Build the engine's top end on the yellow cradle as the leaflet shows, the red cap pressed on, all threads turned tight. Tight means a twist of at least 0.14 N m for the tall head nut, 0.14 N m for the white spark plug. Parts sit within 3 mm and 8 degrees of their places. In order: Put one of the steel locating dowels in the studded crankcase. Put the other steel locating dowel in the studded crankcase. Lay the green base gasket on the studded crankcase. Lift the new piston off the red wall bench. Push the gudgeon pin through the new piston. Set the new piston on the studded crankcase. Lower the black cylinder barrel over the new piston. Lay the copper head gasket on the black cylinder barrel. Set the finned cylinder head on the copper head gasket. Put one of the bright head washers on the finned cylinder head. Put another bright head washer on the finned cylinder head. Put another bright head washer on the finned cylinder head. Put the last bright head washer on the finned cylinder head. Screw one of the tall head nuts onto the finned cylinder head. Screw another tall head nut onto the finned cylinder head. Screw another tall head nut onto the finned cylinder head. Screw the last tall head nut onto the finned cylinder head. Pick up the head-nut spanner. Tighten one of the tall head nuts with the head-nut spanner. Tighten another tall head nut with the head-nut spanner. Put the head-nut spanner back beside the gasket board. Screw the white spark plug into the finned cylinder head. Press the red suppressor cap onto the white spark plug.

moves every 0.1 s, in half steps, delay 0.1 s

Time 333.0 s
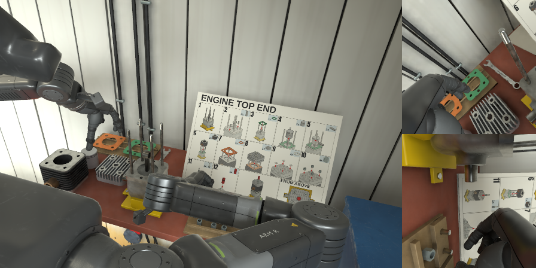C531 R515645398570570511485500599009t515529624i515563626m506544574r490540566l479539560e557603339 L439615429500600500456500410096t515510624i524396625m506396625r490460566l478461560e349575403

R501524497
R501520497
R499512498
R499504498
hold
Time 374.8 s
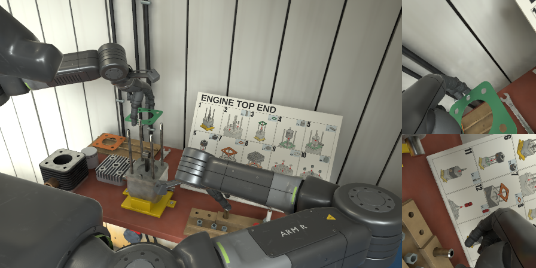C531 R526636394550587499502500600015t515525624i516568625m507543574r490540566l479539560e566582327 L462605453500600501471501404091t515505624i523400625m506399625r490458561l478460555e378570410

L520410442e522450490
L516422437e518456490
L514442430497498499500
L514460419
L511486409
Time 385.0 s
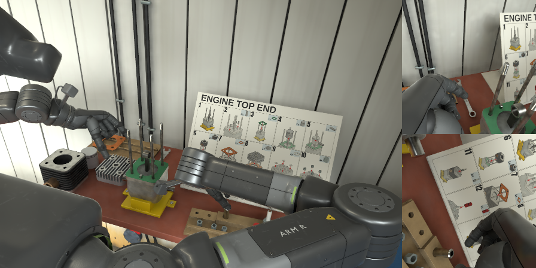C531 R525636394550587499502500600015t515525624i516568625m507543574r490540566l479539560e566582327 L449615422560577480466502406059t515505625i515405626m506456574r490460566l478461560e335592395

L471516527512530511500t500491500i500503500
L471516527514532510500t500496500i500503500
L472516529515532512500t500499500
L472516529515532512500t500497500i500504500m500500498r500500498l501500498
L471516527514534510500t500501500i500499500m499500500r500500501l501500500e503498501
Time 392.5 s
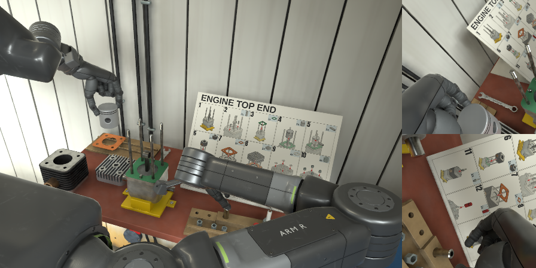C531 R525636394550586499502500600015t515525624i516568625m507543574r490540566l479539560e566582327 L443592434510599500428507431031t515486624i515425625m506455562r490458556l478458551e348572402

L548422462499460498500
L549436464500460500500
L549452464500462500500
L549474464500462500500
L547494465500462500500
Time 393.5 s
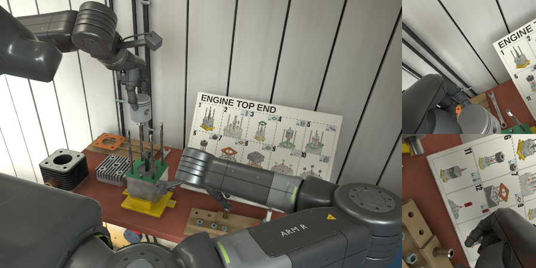C531 R526636394550587499502500600015t515525624i516568625m507543574r490540566l479539560e566582327 L469579416509599506487507401031t515486624i515425625m506455562r490458556l478458551e384548403

L504566494
L499564498
L497558499
L497542497
L497524497
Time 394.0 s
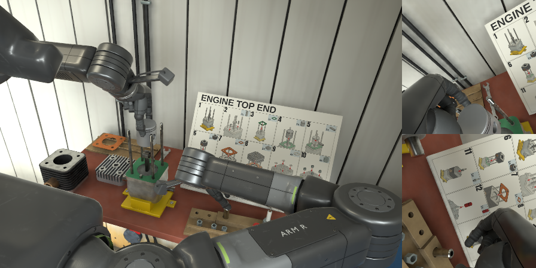C531 R526636394550587499502500600015t515525624i516568625m507543574r490540566l479539560e566582327 L471596415508599507494507400031t515486624i515425625m506455562r490458556l478458551e388554406

L497508499
hold
hold
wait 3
L496496499
hold
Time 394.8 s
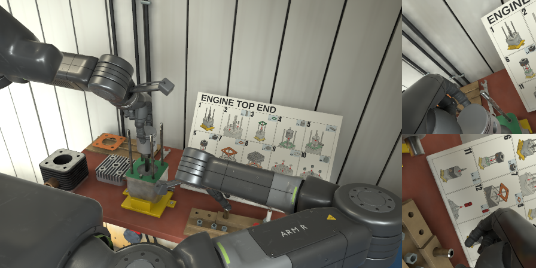C531 R526636394550587499502500600015t515525624i516568625m507543574r490540566l479539560e566582327 L471600415508599507493507400031t515486624i515425625m506455562r490458556l478458551e388556406

hold
hold
L497504497500498500500
L497512497
L497520497
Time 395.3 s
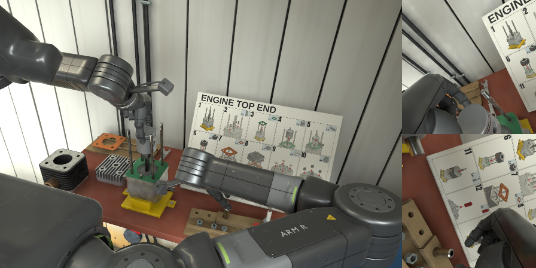C531 R526636394550587499502500600015t515525624i516568625m507543574r490540566l479539560e566582327 L471601415508599507494507400031t515486624i515425625m506455562r490458556l478458551e388557407

L496524499
L496532499
L497534499e503512503
L499530498t500487499r500499500
L497528499
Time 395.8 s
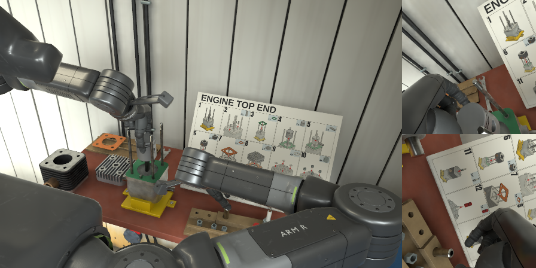C531 R526636394550587499502500600015t515525624i516568625m507543574r490540566l479539560e566582327 L471607415508599507494508400031t515485624i515425625m506455562r490458556l478458551e388560408

L497520499
L497512499
hold
hold
L497498499
L497486499
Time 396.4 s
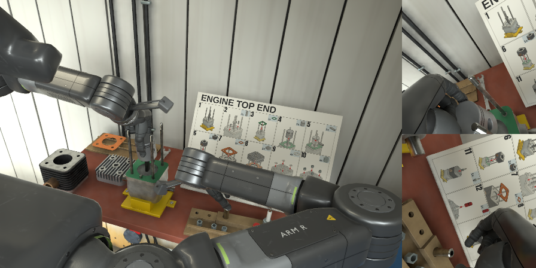C531 R526636394550587499502500600015t515525624i516568625m507543574r490540566l479539560e566582327 L471610415508599507495508400031t515486625i515425625m506455562r490457556l478458551e389561408

L497464499t501485498
L497440499
L497420497
L497410497e497456484
L497408497e496454482
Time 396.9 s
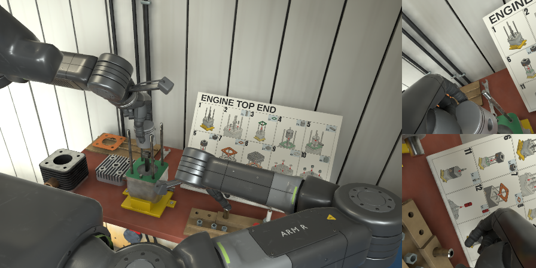C531 R526636394550587499502500600015t515525624i516568625m507543574r490540566l479539560e566582327 L471595415508599507494507400031t515486625i515425625m506455562r490457556l478458551e388554405

L490412497e497454480
L461436492497494503500e471448476
L430458486496490506500e445442470
L416488485494488506500e436458476
L424516488494490506500e445488489
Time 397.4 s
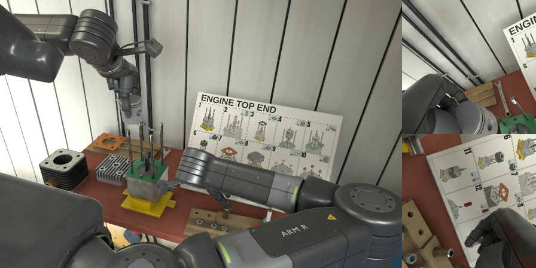C531 R526636394550587499502500600015t515525624i516568625m507543574r490540566l479539560e566582327 L459581412505600504500504400031t515486625i515425625m506455562r490457556l478458551e379541399

L443544494496494506500e459514504
L455562499498496505500e466528512
L465572502e472536516
L467578503e474538516
L469582502e479538514
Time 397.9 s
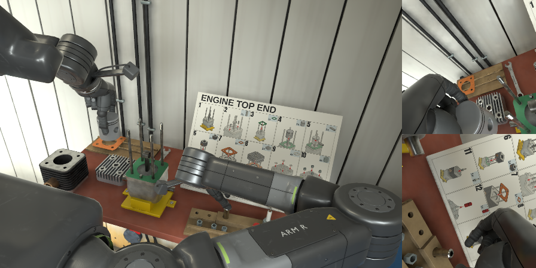C531 R526636394550587499502500600015t515525624i516568625m507543574r490540566l479539560e566582327 L448595412502600502503502400031t515486625i515425625m506455562r490457556l478458551e371546401

L469582502498498501500
L471582502
L470584504
L470580504
L469582502500498500500e480544509
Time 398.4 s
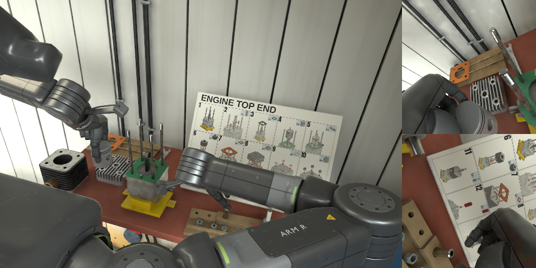C531 R526636394550587499502500600015t515525624i516568625m507543574r490540566l479539560e566582327 L440620414501600502504501400031t515486625i515425625m506455562r490457556l478458551e364560405

L471582502e486542507
L472580504e485540505
L473572503499500503500e483546506
L477560502t502486498e485550505
L484542501500498500500
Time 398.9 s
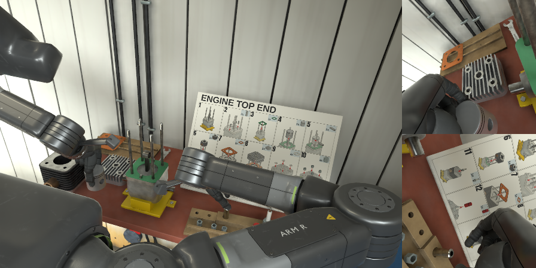C531 R526636394550587499502500600015t515525624i516568625m507543574r490540566l479539560e566582327 L433639414500600501505501400031t515486625i515425625m506455562r490457556l478458551e360569407

L489524500
L496508499
hold
hold
hold
hold
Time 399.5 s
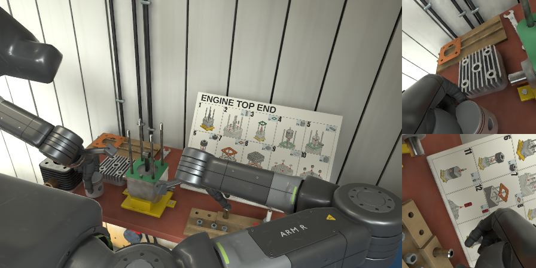C531 R526636394550587499502500600015t515525624i516568625m507543574r490540566l479539560e566582327 L432644415500600501506501400031t516486625i515425625m506455562r490457556l478458551e359574407

L499506498
L499516498
L499520498503500501500
L499516498
L499508498
L499502498t501490499i501510499
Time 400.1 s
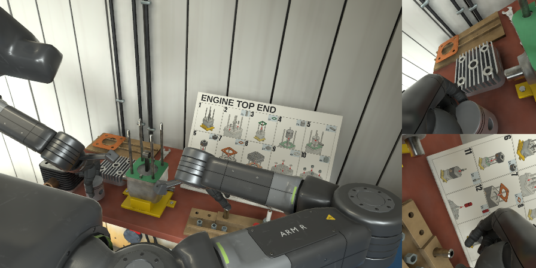C531 R526636394550587499502500600015t515525624i516568625m507543574r490540566l479539560e566582327 L432648415500600502506502400031t516486625i515425625m506455562r490457556l478458551e360577408

L499498498t500497500i500503500
Lt500501500i500499500
Lt500501500
Lt500502500i500498500
Lt500502500i500498500
Lt500505500i500494500m500500502r500501501l500501501
